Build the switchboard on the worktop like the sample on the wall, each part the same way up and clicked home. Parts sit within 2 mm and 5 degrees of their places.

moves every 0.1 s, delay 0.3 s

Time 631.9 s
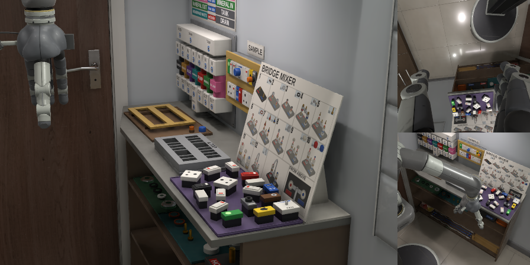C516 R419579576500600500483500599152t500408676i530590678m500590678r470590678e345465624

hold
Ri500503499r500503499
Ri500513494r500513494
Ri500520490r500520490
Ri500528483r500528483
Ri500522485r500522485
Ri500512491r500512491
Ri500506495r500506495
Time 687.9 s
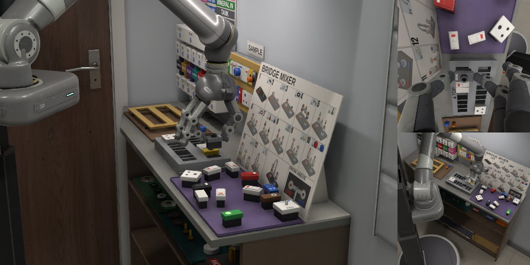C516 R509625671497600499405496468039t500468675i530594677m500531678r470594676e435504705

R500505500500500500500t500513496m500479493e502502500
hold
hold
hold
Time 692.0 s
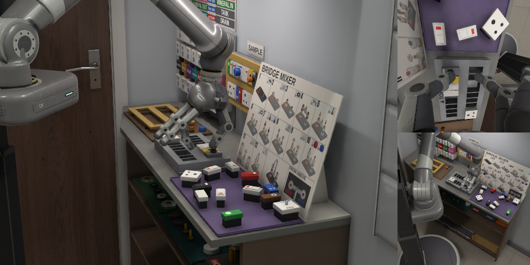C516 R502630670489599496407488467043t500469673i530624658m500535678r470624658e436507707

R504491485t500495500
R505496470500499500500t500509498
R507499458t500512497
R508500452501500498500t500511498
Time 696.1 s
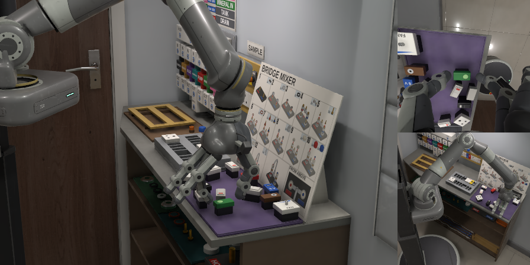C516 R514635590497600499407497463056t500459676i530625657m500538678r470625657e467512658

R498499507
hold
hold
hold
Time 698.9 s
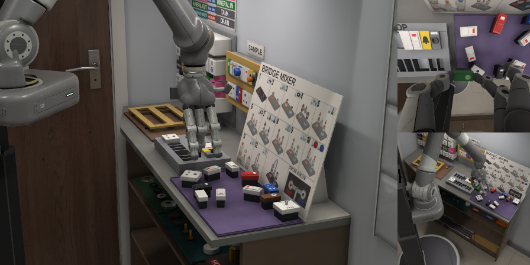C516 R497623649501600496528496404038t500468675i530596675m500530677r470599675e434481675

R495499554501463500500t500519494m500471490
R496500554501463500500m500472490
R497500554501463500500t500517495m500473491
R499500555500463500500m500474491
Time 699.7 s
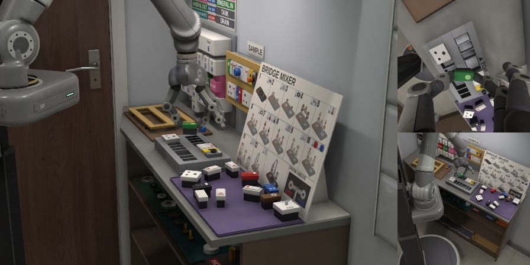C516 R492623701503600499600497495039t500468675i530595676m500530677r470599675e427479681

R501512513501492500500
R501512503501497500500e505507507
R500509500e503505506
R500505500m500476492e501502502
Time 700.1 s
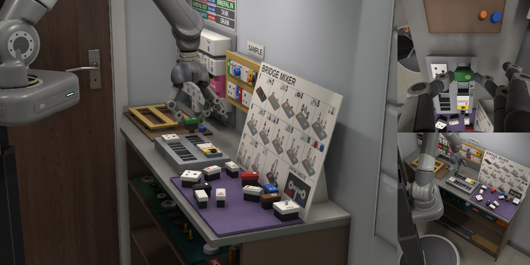C516 R493626717503600501595497532039t500468675i530595676m500530677r470599675e430484686

Re501501500
hold
Rm500475492
hold
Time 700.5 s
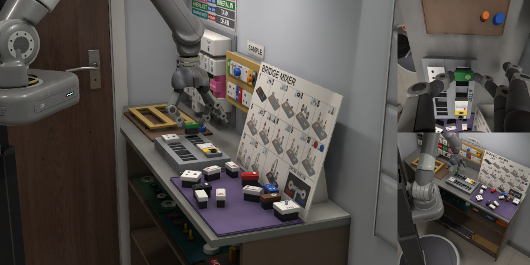C516 R493629718503600502594497534039t500468675i530595676m500530677r470599675e432486688

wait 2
R500503499
R500507499500501499500
R500509499
R500508500
R500509500
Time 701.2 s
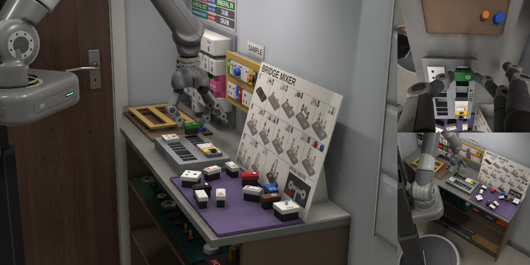C516 R493630718503600502594497533039t500468675i530595676m500530677r470599675e432486688

R500511500
hold
hold
R500502500
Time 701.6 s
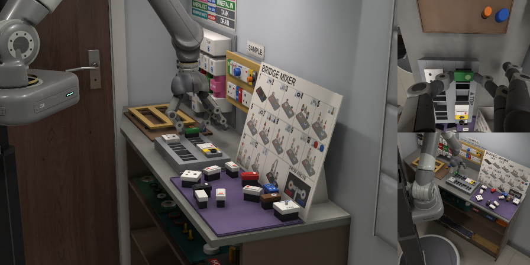C516 R493634717504600502594496533039t500468675i530595676m500530677r470599675e434488689

hold
Rt500512497m500480494
Rt500504499m500493499
R500501500t500499500m500501500
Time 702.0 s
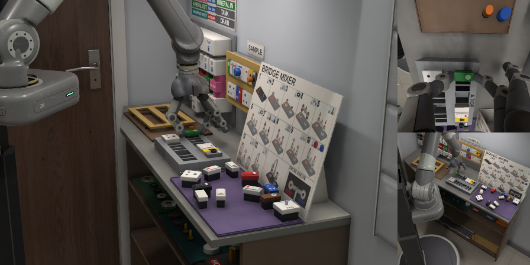C516 R493635717504600502594496533039t500468675i530595676m500530677r470599675e435489690

R500500500t500498500m500502500
R500498500500500501500t500497500m500503500
R500490500499500503500
R498482499499500505500
R488484496498500507500i500509496r500507496
R478491493496500509500t500499500i500517491r500514491
R482499495497500507500i500522486m500501500r500515491
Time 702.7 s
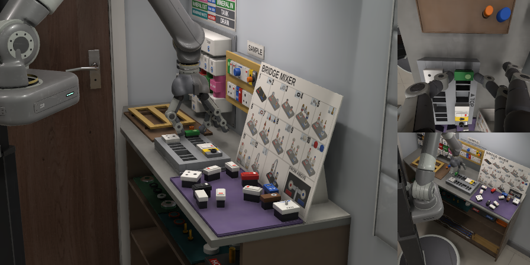C516 R493633718502600501595498533045t500465675i530595676m500534678r470599675e434489689

R491505498i500519487r500514490
R499512499499500502500i500513490r500513490
R502516501t500499500i500508494r500510492
R502520501t500499501m500504502
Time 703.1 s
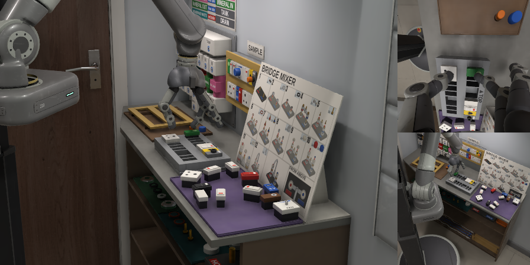C516 R486629715492600497594509533047t500464675i530610669m500534678r470610668e433487688

R499523499i500503497m500508504
R496521498i500501499m500512507
R494519498m500517510
Rm500520511
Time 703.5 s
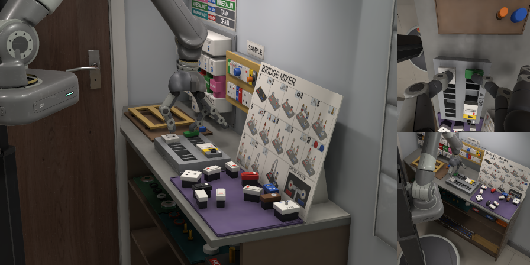C516 R488633716492600497594509532039t500463675i530623659m500526672r470624658e435489689

Rm500522512
R494517498t500505500i500501499m500513510r500501499
R495507498t500505500m500504505
R496497498499500502500m500502504
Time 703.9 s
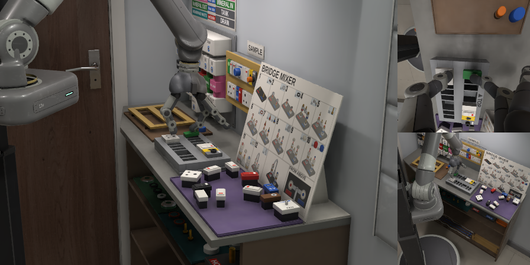C516 R488633716493600498594507532037t500463676i530624658m500524671r470624658e436490689

R502491501500500499500t500505500m500500503
R509487503502500495500t500505500m500497501
R514493505503500493500t500505500m500495500
R514503504503500492500t500505500m500495500
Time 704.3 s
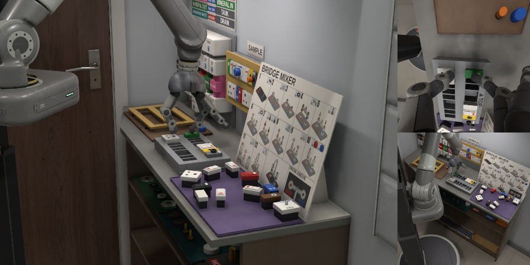C516 R487633716492600497594508532037t500467676i530624657m500527676r470624658e435489689

R509506503t500505500m500495500
Rt500505500m500495500
Rt500505500m500495500
Rt500505500m500495500
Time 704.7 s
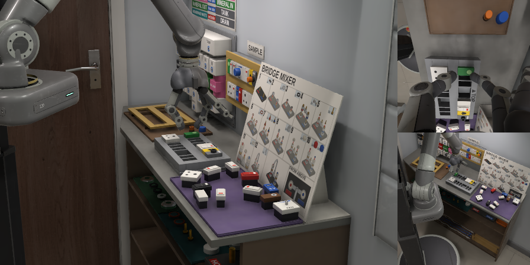C516 R492630717500600500595500532029t500472676i530625657m500524678r470623658e433487688

Rt500505500m500495500
Rt500505500m500495500
Rt500505500m500495500
Rt500505500m500495500
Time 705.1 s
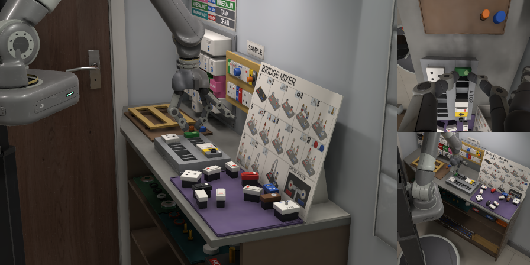C516 R493631718503600501594497533017t500478676i530625657m500518678r470623658e433487688

Rt500505500m500495500
R500501499t500505500m500495500
R500509499t500505500m500496500
R500517500t500505500m500497500
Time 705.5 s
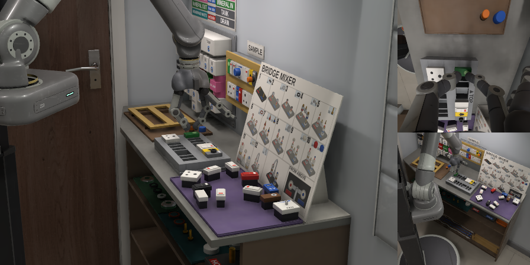C516 R493631718503600501594497533005t500484676i530625657m500512678r470623658e433487688

R500520500t500508497i500498502m500487494r500500499
R500524501t500519490i500493506m500469482r500497502
R501525501t500529483m500454467r500494505
Rt500531482i500492506m500452464r500494505
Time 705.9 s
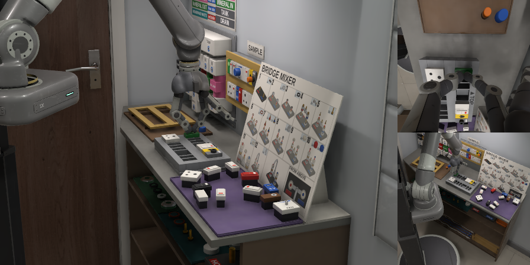C516 R493633718503600501595497532000t500488676i530625657m500509679r470623658e434488689

Ri500492506r500495504
Ri500492506r500495503
R503521501t500530483i500493504m500454466
R503510502t500518490i500499500m500467479r500502499
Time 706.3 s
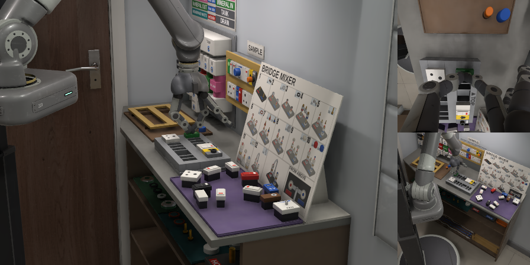C516 R492633717502600501595497532000t500491673i530618663m500506676r470614666e435489689

R503498502t500495500i500509493m500498496r500511492
R502490502t500479503i500513491m500521502r500513490
R500484498500499499500t500478503i500511492m500524502
R501483487500492499500i500507494r500505495
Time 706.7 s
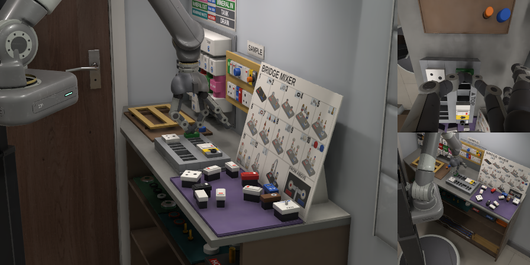C516 R493633717502600501595498532000t500490673i530609668m500506676r470610669e435489689

R504486475500482500500r500505496
R509492462499472501500
R512498451498464501500
R515500448498461501500
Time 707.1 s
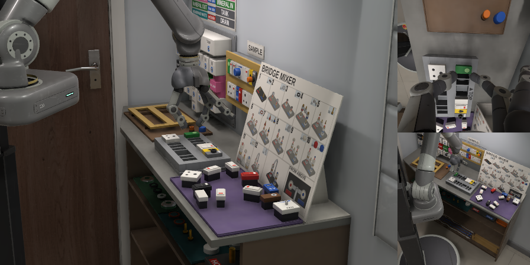C516 R493628716503600501593497537032t500471676i530623659m500527678r470621661e432485686

R516500448498461501500e514498467
R517500449498461500500
R518500450498460499500
R520500449498460499500
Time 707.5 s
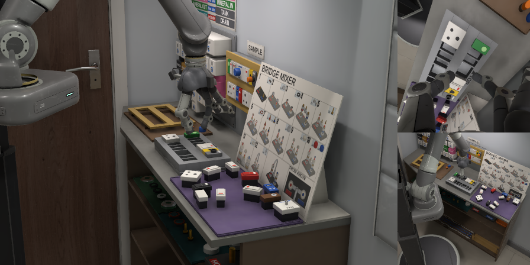C516 R498626699502600500568498573039t500468676i530625657m500530678r470623659e438482671

R521501450498461499500
R521501451498461499500
R522500451498463499500
R523500451498473498500
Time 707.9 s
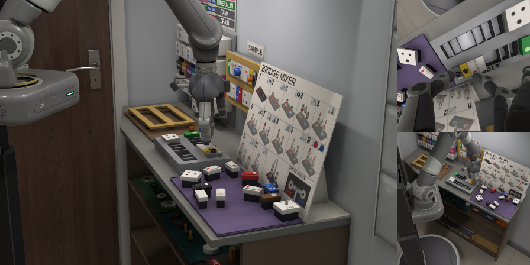C516 R507626674503600499507501600039t500467676i530625657m500530678r470623659e443482656

R524500452499485498500
R525500454499493498500
R526500453499498498500
R526501453499500498500
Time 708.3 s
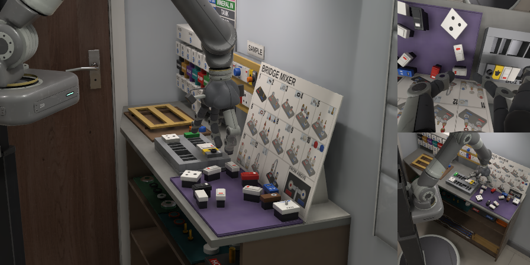C516 R517626652506600498456504590039t500467676i530625657m500530678r470623659e447484639

R528500454499501497500e509514483
R529500455
R529500456498500498500
R530502457498500498500
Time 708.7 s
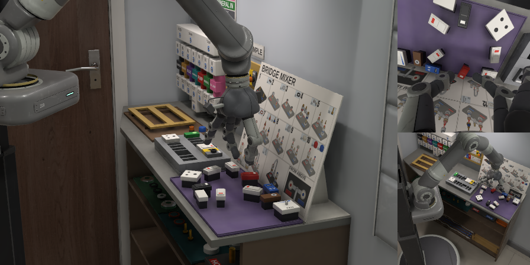C516 R527626634508600498450506587039t500467676i530625657m500530678r470623659e451489628

R529503461499500498500
R521507474499500498500
R512509487
R504506497
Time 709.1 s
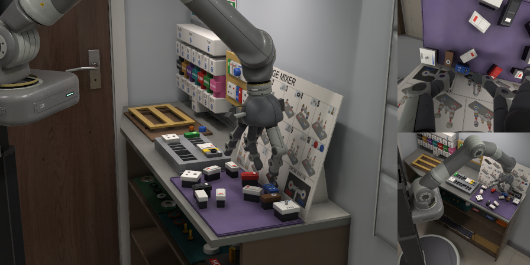C516 R540626615511599496451509587039t500467676i530625657m500530678r470623659e456498620

R501502500
hold
R500500500
hold
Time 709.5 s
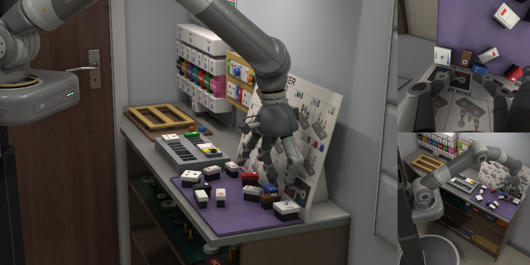C516 R548629605512599495451510587039t500467676i530625657m500530678r470623659e459504617

hold
hold
R500508500
R500516500
R500516500
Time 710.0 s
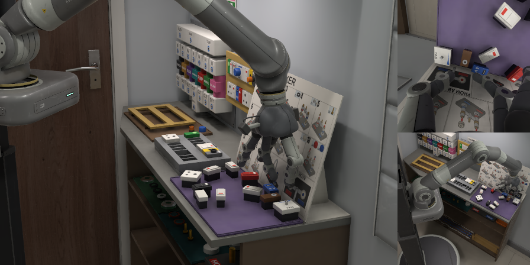C516 R548629605512599495451510587040t500467676i530625657m500530678r470623659e459504617

R500510500
hold
R499503501m500502501
R498503505
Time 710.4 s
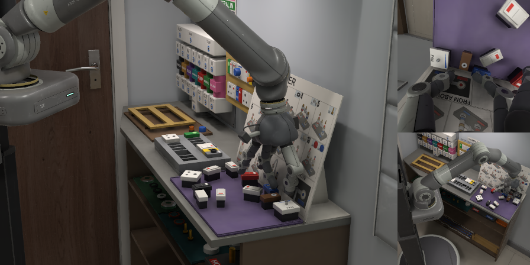C516 R548634605512599495451510587039t500467676i530625657m500529677r470623659e461507617

R495502509
R494502511m500504502
R495502511m500506502
R497502507m500507502
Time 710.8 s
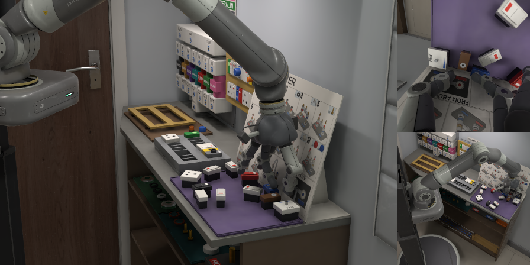C516 R548635606512599495451510587036t500467676i530625657m500527677r470623659e461507617

R498501503m500508502
R499493501m500509503
R499487501
R500488500m500502500
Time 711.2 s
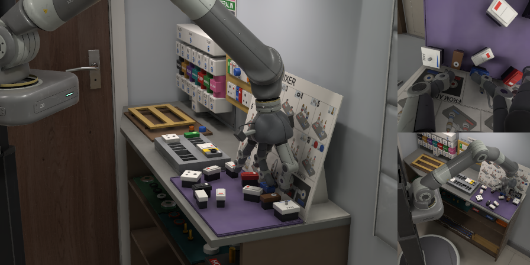C516 R546635609513599495451510587036t500467676i530625657m500527677r470623659e460505619

Rm500497499
hold
Rm500497499
R499498501t500496500m500502499
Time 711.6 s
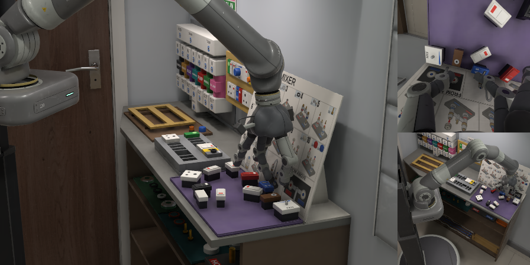C516 R546631610513599495451510587043t500467676i530625657m500534679r470623659e459502619

R496491507502501503500t500491500m500508500
R494486514504501507500m500508500
R492498518505501509500
R491515519505501509500
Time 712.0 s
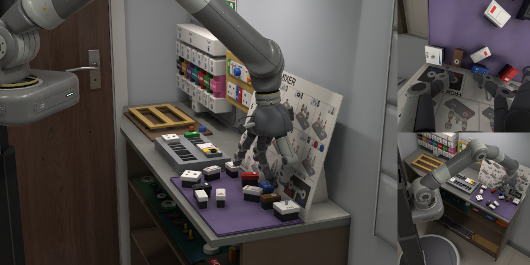C516 R545630610512599495451510587043t500466676i530625657m500532678r470623659e459502619

R494521513504501507500
R498515505
R500507500
hold
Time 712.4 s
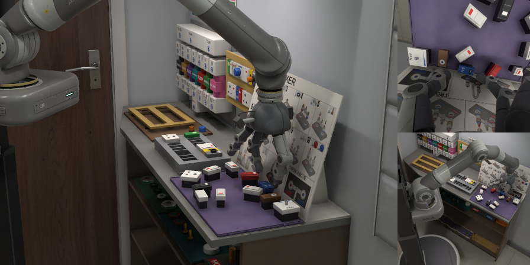C516 R542632618499600502452498588057t500459676i530625657m500539678r470623659e460505620

hold
hold
R499500500
hold
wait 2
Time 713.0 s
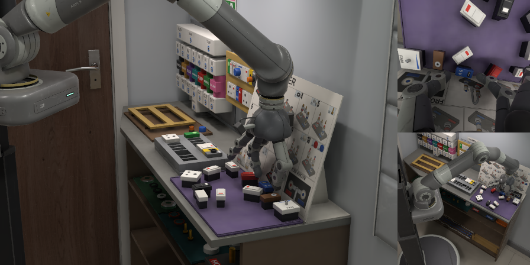C516 R542634618498600503453496588057t500459676i530625657m500539678r470623659e462508619

R499502501t500505500m500495500
R499505503
R499510503t500505500m500495500
R500513501t500505500m500495500
R500509500t500504499i500500501m500495499r500501499
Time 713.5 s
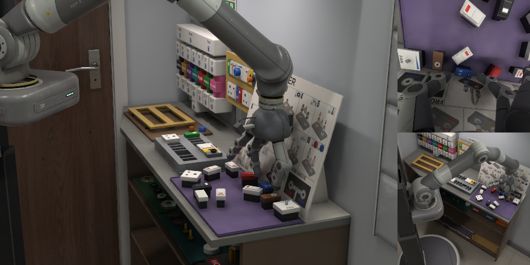C516 R541635618498600503453496588056t500459676i530625657m500539678r470623659e462508619

R500503500t500515496i500495504m500478493r500499501
Rt500505499i500499501m500493499r500501499
Rt500514496i500497503m500480494r500499501
Rt500524492i500498502m500466487r500495504
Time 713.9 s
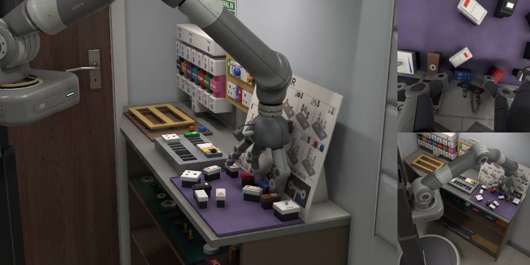C516 R541639619498600503453496588045t500465676i530625656m500533678r470623659e464510619

R500497499t500525492i500494505m500464485r500492506
R500483499t500523493i500491507m500466487r500491507
R500467500t500520494i500492506m500470489r500492506
R499455500t500517495i500494504m500473491r500492505
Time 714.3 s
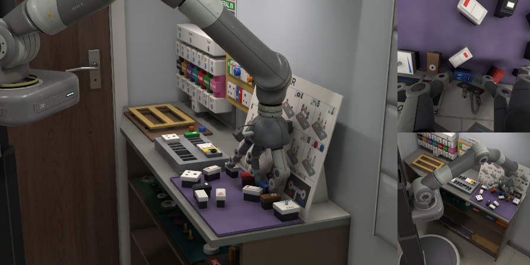C516 R541639619498600503453496588040t500467675i530620661m500530677r470620661e464510619

R495452498t500515496i500496503m500476492r500493504e483472506
R480463493t500514496i500496502m500477493r500495503
R464478491i500496502m500478493r500493504
R456491502t500513497m500479494r500493504
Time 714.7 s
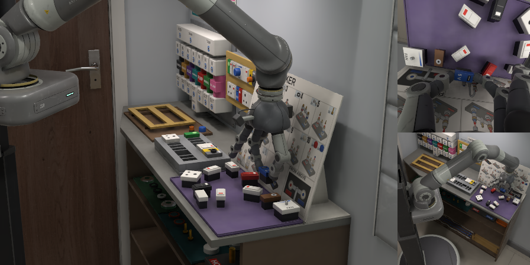C516 R541627619498600503452497588039t500468675i530611668m500530677r470610669e460503620

R457497518i500495503m500480494
R462500533i500494503r500497502
R466500540t500512497m500481495r500498501
R467500542i500496502m500482495
